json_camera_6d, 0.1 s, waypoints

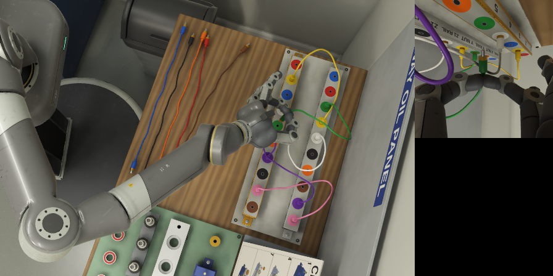R 209 -66 1352, 71 -29 64, -51 -84 19, 0, tips 0 -12 157, 30 94 176, 0 6 161, -30 94 176. Base. Camera 1408, 0 -23 -97
{"arm": {"position": [0.209, -0.066, 1.352], "rotation": [-0.482, 0.465, 0.742, -0.513, -0.837, 0.191], "gripper": 0.000, "thumb": [0.000, -0.012, 0.157], "index": [0.030, 0.094, 0.176], "middle": [0.000, 0.006, 0.161], "ring": [-0.030, 0.094, 0.176]}, "base": [0.000, 0.000, 0.000]}

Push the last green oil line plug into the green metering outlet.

{"arm": {"position": [0.209, -0.060, 1.369], "rotation": [-0.482, 0.464, 0.743, -0.510, -0.838, 0.193], "gripper": 0.000, "thumb": [0.000, -0.007, 0.155], "index": [0.030, 0.094, 0.176], "middle": [0.000, -0.004, 0.155], "ring": [-0.030, 0.094, 0.176]}, "base": [0.000, 0.000, 0.001]}
